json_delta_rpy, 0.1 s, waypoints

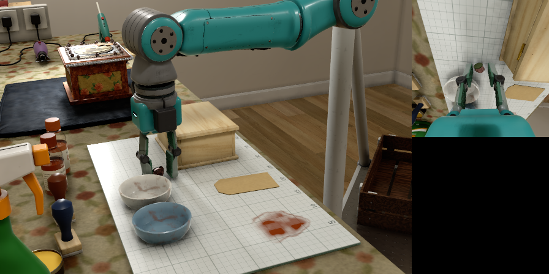R 945 -435 23, -3 -4 -100, -79 62 0, 32. Camera 1610 -18 401, -83 -41 -38, -43 90 -4

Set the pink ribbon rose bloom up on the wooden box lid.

{"arm": {"position": {"x": -0.4, "y": -0.3, "z": -0.6}, "rotation": {"roll": -0.1, "pitch": 0.0, "yaw": 0.2}, "grip": 0.14}}
